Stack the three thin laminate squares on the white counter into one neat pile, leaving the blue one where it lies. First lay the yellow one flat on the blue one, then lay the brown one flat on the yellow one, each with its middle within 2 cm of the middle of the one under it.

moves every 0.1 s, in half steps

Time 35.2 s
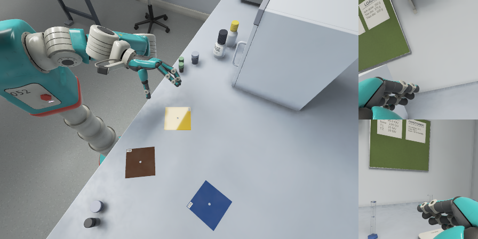C562 R382596250589546495516460410063t510492581i514569582m503570583r492570580l481569568e324625297 L485582309541570442411543489064t510508581i514431582m503430583r492430580l481431568e465600367

R496500502 L496498502t500499500i500501500m500501500r500501500l500501500
L500502504502504499500t500493502i500503501m500502500r500504500l500502501
L505510506504508498500t501473502i500514503m500509500r500503500
L513522512506514495500t500489502i500506502m500503501l500501501
R499498503 L517532516510522493500t501480499i500511501m500505501
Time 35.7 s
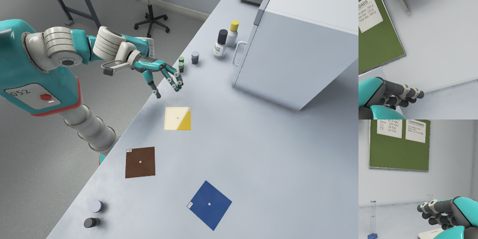C562 R382596250589546495516460410063t510492581i514569582m503570583r492570580l481569568e323625297 L487586311538571441411546498043t510490584i514440585m503436583r492433580l481433569e463605368

L522538521513528491500t500514498i500494498m500497500
L524542521513532491500i500492498
L520544521513532491500m500497499
L514542524515532490500
L508540525514532488500
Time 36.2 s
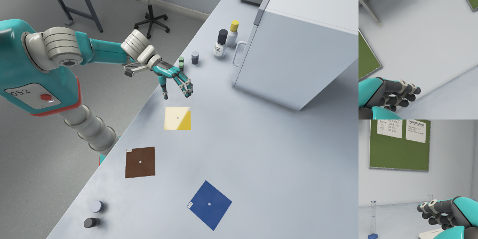C562 R382596250589546495516460410063t510492581i514569582m503570583r492570580l481569568e324625297 L493597316527576441419551529060t510504582i514434583m503434583r492433580l482434569e452617376

L505540527514532488500
L500538527515532490500
L496536529515532490500
L495538530515532490500
L494538528515532490500
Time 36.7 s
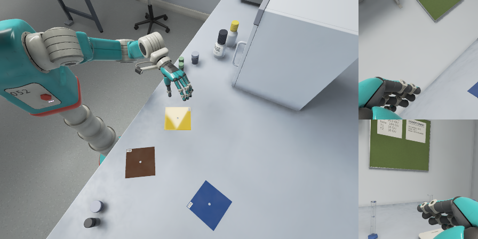C562 R382596250589546495516460410063t510492581i514569582m503570583r492570580l481569568e324625297 L493608323517582445437552558061t510504582i514434583m503433583r492433580l482434569e444618383

L494536528515532490500
L492536529515532490500
L494534528513532491500
L493532526513530491500
L495526521510522493500
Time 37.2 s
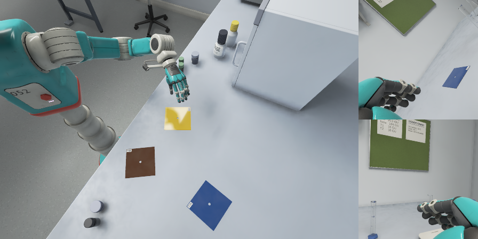C562 R382596250589546495516460410063t510492581i514569582m503570583r492570580l481569568e324625297 L491618330510587452460548578061t510504582i514434583m503433583r492433580l482434569e441618386

L496518513506514495500
L497508508503508496500
L497502504
L496498502
hold
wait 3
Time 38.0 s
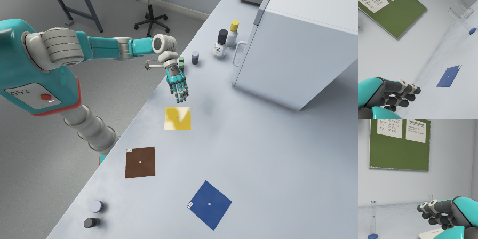C562 R382596250589546495516460410063t510492581i514569582m503570583r492570580l481569568e324625297 L491619332509588453465547581061t510504582i514434583m503433583r492433580l482434569e441618386

L496498502502500499500
hold
hold
hold
R496504502e490500498 L496502502
R496516502e476502496 L496516502e500520496
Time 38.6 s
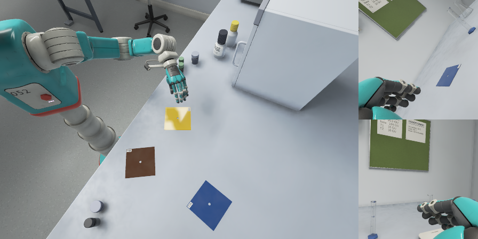C562 R382596250589546495516460410063t510492581i514569582m503570583r492570580l481569568e323625297 L491620332509588454465547581061t510504582i514434583m503433583r492433580l482434569e441618386

R496532502e468510494 L496530502e502540490
R498546501e469520496 L498544501e500552487
R498554501e471526501 L498554501e497556486
R498548501e479528499 L499548503e499550489
R496542502e485528496 L497542504e501546493
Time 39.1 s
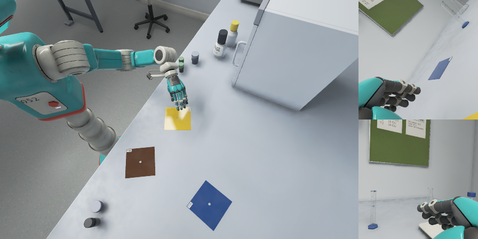C562 R382608250589546495516460410063t510492581i514569582m503570583r492570580l481569568e315631297 L491632332509588453465547581061t510504582i514434583m503433583r492433580l482434569e440631383

R496538502e488530495 L498538501e502544495
R499540503e488530495 L498540501e503546492
R499540503e488530495 L498538501e503546492
R496536502e487528493 L497536504e503544492
R496526502e490524489 L497528504e506542495
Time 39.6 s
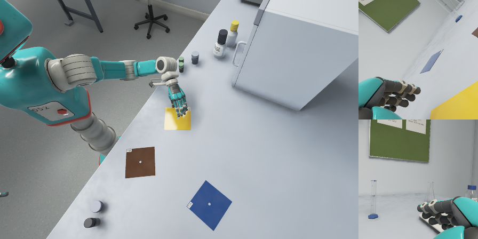C562 R382619250589546495516460410063t510492581i514569582m503570583r492570580l481569568e312639296 L491643332509588454465547581061t510504582i514434583m503433583r492433580l482434569e440643381

R497512504e491510491 Le506526495
Re496500496 L498502501
hold
hold
hold
Lt506499500
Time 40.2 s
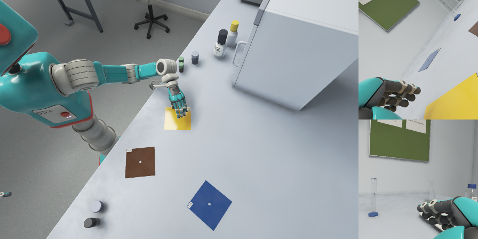C562 R382621250589546495516460410063t510492581i514569582m503570583r492570580l481569568e310640294 L491644332509588453465547581061t510504582i514434583m503433583r492433580l482434569e440646381

Lt516489499
Lt522479497
Lt517470495
Lt508463488
Lt498462478
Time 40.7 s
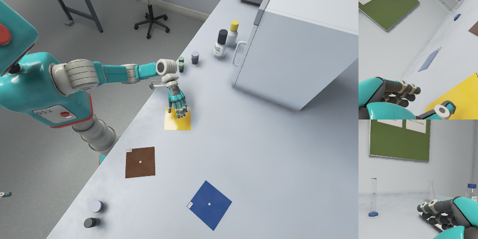C562 R382621250589546495516460410063t510492581i514569582m503570583r492570580l481569568e310640295 L491644332509588453465547581029t534473578i514434583m503433583r492433580l482434569e440646381

Lt494472478
Lt495486484
hold
Lt501499496
Lt504498496
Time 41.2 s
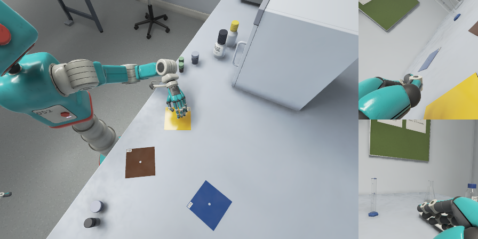C562 R382621250589546495516460410063t510492581i514569582m503570583r492570580l481569568e310640295 L491644332509588453465547581002t529445555i514434583m503433583r492433580l482434569e440646381

hold
L498500501
L497512499
L496524497
L496534496
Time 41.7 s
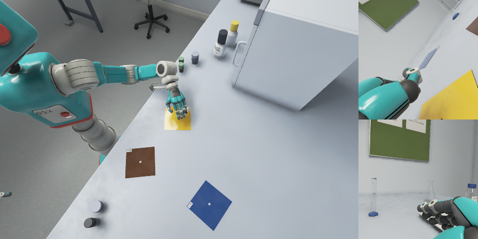C562 R382621250589546495516460410063t510492581i514569582m503570583r492570580l481569568e310640295 L491647331509588454465547581000t533443552i514434583m503433583r492433580l482434569e439648380

L496538496
L496534497
L497528499
L498522501
L499520503
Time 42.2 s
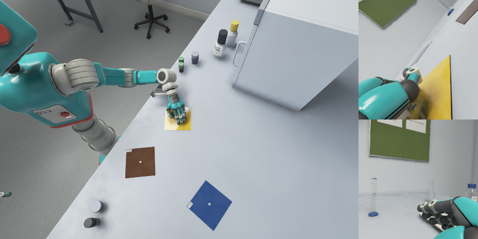C562 R382621250589546495516460410063t510492581i514569582m503570583r492570580l481569568e310640295 L490655330510588453466547581003t533443552i514432582m503430582r492432580l482434569e436651379

L501516502501500502500i500503501m500506501
Lm500509502r500504501
Li500507502m500511502
hold
hold
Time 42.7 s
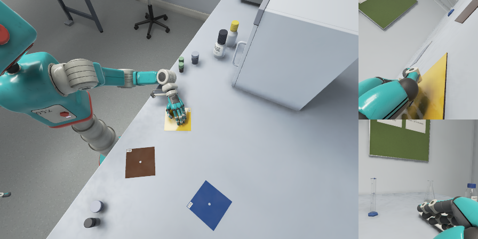C562 R382621250589546495516460410063t510492581i514569582m503570583r492570580l481569568e310640294 L490656330510587452466548581005t533443552i514429581m503427581r492429579l481434569e436651378

Li499506502m499512502
L499508503r500504501
L497500508504496503500
L495496516504492503500i500506502m500512502
L488498533502484504500r500503501
L480500546502476504500i500503501m500508501r500502501
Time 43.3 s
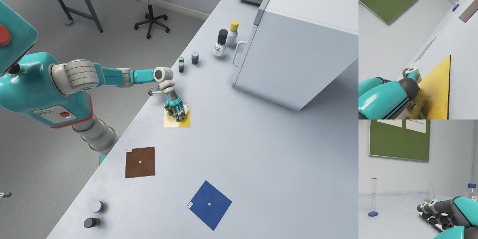C562 R382621250589546495516460410063t510492581i514569582m503570583r492570580l481569568e310640294 L488655335513587453459548577002t533443552i514432583m503431582r492432580l481434569e433651380

L476502555503468501500
L472502561503466501500
L472502564501464502500
L473502563501464502500
L473502563501464502500i500501500
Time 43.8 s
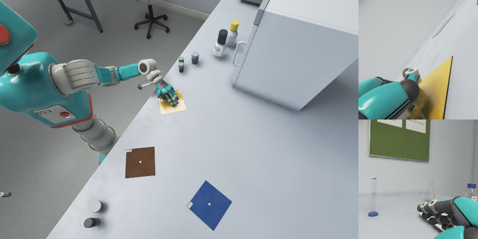C562 R382621250589546495516460410063t510492581i514569582m503570583r492570580l481569568e310640294 L482655350527588460437547561001t533443552i514432583m503431582r492432580l481434569e416652383

L473502563501464502500e439502490
L474502564501464502500r500501500e447510475
L473504563501464502500e458516465
L475504557501466502500m500502501e466516463
L479502551501470502500e476514470
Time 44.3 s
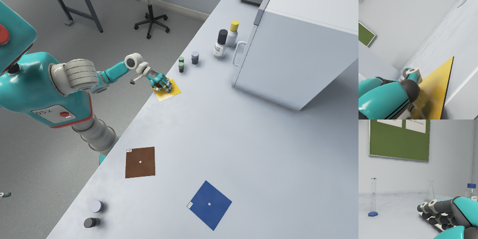C562 R382621250589546495516460410063t510492581i514569582m503570583r492570580l481569568e310640295 L475655366538588470421547538002t533443552i514432582m503431582r492432580l482434569e403655377

L486502538501478502500e485510479
L490502525501486502500m499504501e493506486
L496502513
Lm499505500
hold
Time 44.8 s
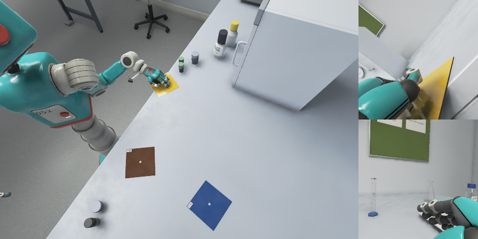C562 R382621250589546495516460410063t510492581i514569582m503570583r492570580l481569568e310640295 L473655370540588474418547532002t533443552i514432582m503431582r492432580l482434569e401656373

hold
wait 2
L502480504496506497500t505510510i500511500m500511501r500510500l500505502e513502504
L501460506494512492500t500526523i500513500m500514501r500512500l500507503e526504507
L497462513492518488500t482541528i500511500m500512500r500511500e530504505
L495476521490522485500t475538520r500506500l500507502e527506500
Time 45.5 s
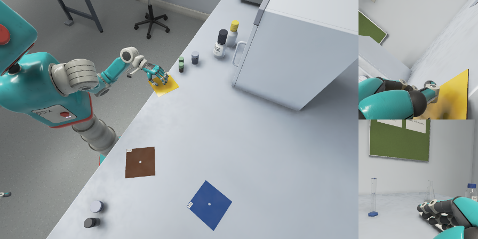C562 R382621250589546495516460410063t510492581i514569582m503570583r492570580l481569568e310640295 L473649371542585468423552536012t533467574i514445583m503444583r492444580l481440571e405657374

L492486524488526481500l500504501e528506497
L490492525488526481500t489511501e530506498
L490496525488526481500t498504500l500501500e531504500
L491498527488526481500t497502500l501501500e529500508
L491496527490526480500t498501500
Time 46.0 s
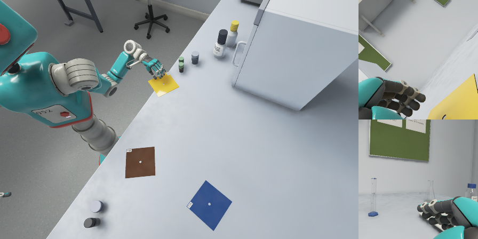C562 R382621250589546495516460410063t510492581i514569582m503570583r492570580l481569568e310640295 L471646376546572448444569546034t512491582i514447583m503447582r492447580l482445572e413658375

L492496524491526482500l500501500
L492496524489526483500
L492498524489524483500e514484524
L494510519490520485500e505484522
L496524513493516490500e499488516
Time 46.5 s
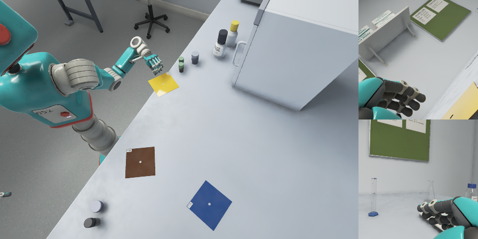C562 R382621250589546495516460410063t510492581i514569582m503570583r492570580l481569568e310640294 L469646382543559432467581549034t510491582i514447583m503447582r492447580l482446572e416654380

L497530508497508495500e496492509
L499528503e495498503
L500518500500500500500
hold
hold
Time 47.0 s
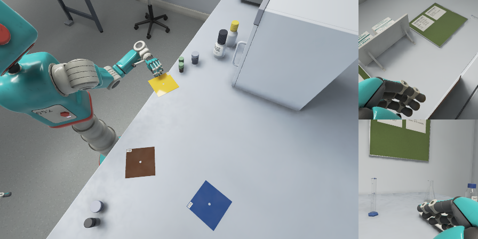C562 R382621250589546495516460410063t510492581i514569582m503570583r492570580l481569568e310640294 L469652382542557430470582549034t510491582i514447583m503447582r492447580l482446572e416653381

hold
hold
hold
L501502502
hold
L501500502
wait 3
Le488490511
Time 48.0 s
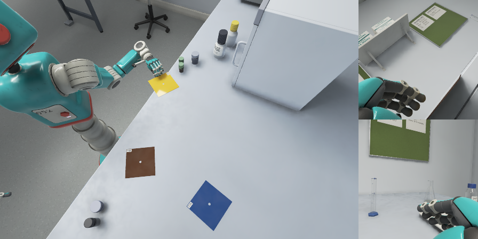C562 R382621250589546495516460410063t510492581i514569582m503570583r492570580l481569568e310640294 L469652382542557430470582549034t510491582i514447583m503447582r492447580l482446572e416653381

Le477482521
Le474476524
Le477476525
hold
hold
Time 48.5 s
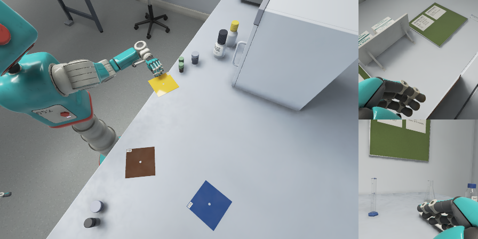C562 R382621250589546495516460410063t510492581i514569582m503570583r492570580l481569568e310640294 L469652382542557430470582549034t510491582i514447583m503447582r492447580l482446572e411648387

hold
L508500489t500495500i500505500m500505500r500505500l500504500
L517498476
L519496470t500495500i500506500m500505500r500505500l500504500
L518492473500502500500t500495500i500506500m500505500r500505500l500504500
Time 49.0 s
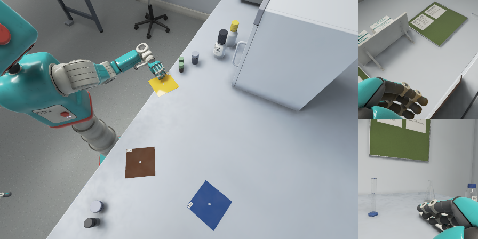C562 R382621250589546495516460410063t510492581i514569582m503570583r492570580l481569568e310640294 L472651377542558430470582549024t510486582i514453583m503453582r492452580l481450572e411650385

L512488483t500495500i500506500m500505500r500505500l500504500
L505482493t500495500i500506500m500505500r500505500l500504500
L502480499t500495500i500506500m500505500r500505500l500505500
L500480500t500494500i500506500m500505500r500505500l500505500
L500480500t500494500i500506500m500505500r500505500l501506500
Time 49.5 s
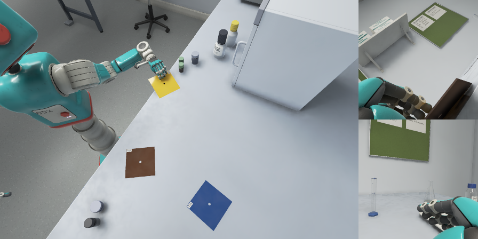C562 R382621250589546495516460410063t510492581i514569582m503570583r492570580l481569568e310640294 L473647375541558429471582550007t510478583i514462583m503461583r492460580l481458572e412649386

L500480500t500494499i500506499m500505500r500505500l501506500
L501480502t500494500i500505499m500505500r500505500l500506500e497490508
L500478500t500494500m500505500r500505500l500506500e497490508
L501478497t500494498i499503499m500500499r500506500l500506500e499492507
L505476493t501489495i499506497m500501498
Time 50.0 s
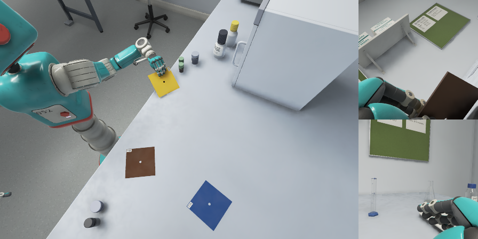C562 R382621250589546495516460410063t510492581i514569582m503570583r492570580l481569568e310640294 L474641374541558429471582549000t510474583i514466583m503465582r492468581l481467573e411647388

L510466479502498499500t502485493i499509496m500502498r500504499
L514454466t502486493
L518446455503498501500t501486494i499510496m500503499l501502500
L521444449504498500500i498511495r501503499
L525454438504498500500
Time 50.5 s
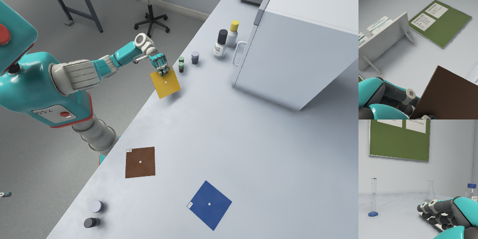C562 R382621250589546495516460410063t510492581i514569582m503570583r492570580l481569568e310640294 L479628363542560432470580552000t511474582i518467583m502467582r491469581l482469573e414645390

L528468426504498500500
L531482410507498501500i495508496m501500499
L532492403507496501500e541480511
L533498401507496501500e551472512
L533500401507496501500e566474503
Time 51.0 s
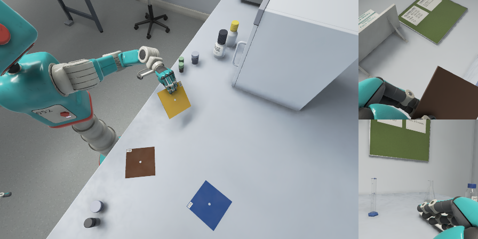C562 R382621250589546495516460410063t510492581i514569582m503570583r492570580l481569568e310640295 L488625338543565438467576556000t511473582i514466583m503466581r492469581l482470572e425640393

L532500399506498499500e580480489
L532500399506498499500e588482476
L534500398507496501500e594490455
L535498400505496502500
L533496401507496501500t500486494i499510496m500501501r501503498
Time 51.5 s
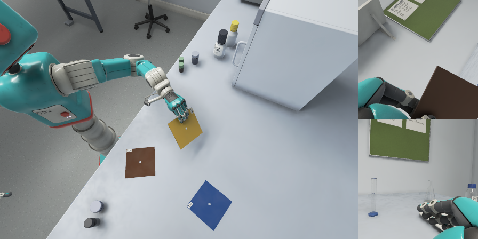C562 R382621250589546495516460410063t510492581i514569582m503570583r492570580l481569568e310640295 L497626310544569443465572560000t511473582i514466583m503466581r492469581l483470572e447637384

L533496401507496501500
L533496401506496499500
L530498404506496499500i501512495m500502499r500501499
L526498418506496499500
L521496431504498500500
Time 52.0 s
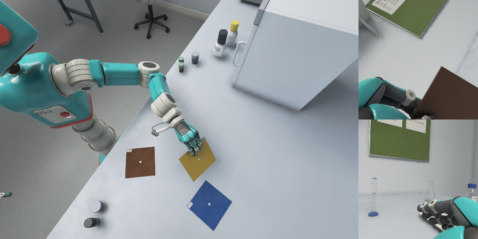C562 R382621250589546495516460410063t510492581i514569582m503570583r492570580l481569568e310640295 L505625285546572449464568563000t511474582i517467583m503467582r492469580l482470572e465629364

L519498439504498503500i496509496m500501499
L515500450503498501500
L514500466504498500500
L512498474504498500500
L508498471
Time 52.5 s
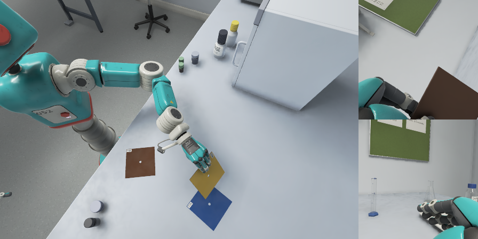C562 R382621250589546495516460410063t510492581i514569582m503570583r492570580l481569568e310640295 L510625273547574452462566565000t509473582i511466583m503467582r492470580l483470572e470619353

L505500466502500499500
L506500463503500501500i502510496r500501500
L510504457503498501500
L512508452503498501500
L512510449504500500500
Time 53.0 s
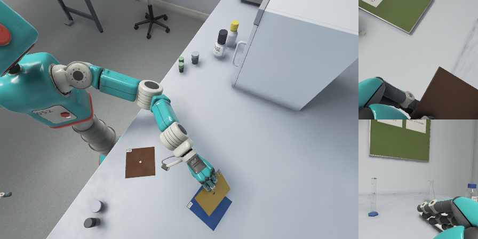C562 R382621250589546495516460410063t510492581i514569582m503570583r492570580l481569568e310640295 L514627261546576454460564566000t510473582i514466583m503467582r491469581l483470572e468625338

L512512453
L510512462502498499500
L508510471502498499500
L502504486
hold
